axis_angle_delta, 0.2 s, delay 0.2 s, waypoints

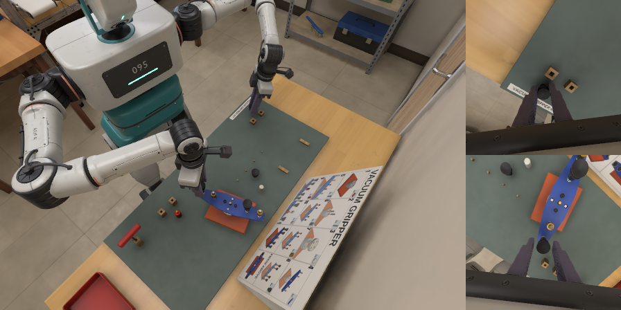R 456 -57 135, 0 0 -100, 64 -77 0, 40. L 278 340 35, -12 -17 -98, 82 -57 0, 26. Base. Camera 774 -196 863, -39 33 -86, 67 74 -2

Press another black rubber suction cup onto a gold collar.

right position: 0.1 -0.5 4.0; rotation: -0.06 0.18 0.98 0.4
left position: 1.5 -1.4 3.9; rotation: 0.00 -0.03 1.00 5.1; gripper: 1.6
base: 0.0 0.0 0.0
